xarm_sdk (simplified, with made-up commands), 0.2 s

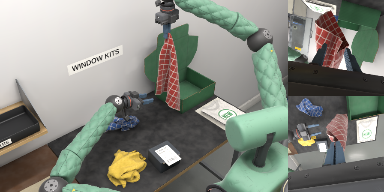R 749 -181 546, 0 0 -100, 5 -100 0, 2. L 738 -52 239, -2 -96 -28, 100 -2 0, 45. Base. Camera -289 776 1223, 63 -50 -59, -62 -78 -2
right.set_servo_cartesian([749.3, -180.7, 545.9, -179.8, 0.2, 2.6])
right.set_gripper_position(14)
left.set_servo_cartesian([738.2, -51.9, 238.9, -179.5, 74.0, 89.3])
left.set_gripper_position(347)
base.move(0.0, 0.0, 0.0)

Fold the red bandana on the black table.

right.set_servo_cartesian([748.9, -180.9, 546.5, -179.8, 0.2, 2.7])
right.set_gripper_position(1)
left.set_servo_cartesian([738.1, -52.2, 239.0, -179.5, 74.0, 89.3])
base.move(0.0, 0.1, 0.0)
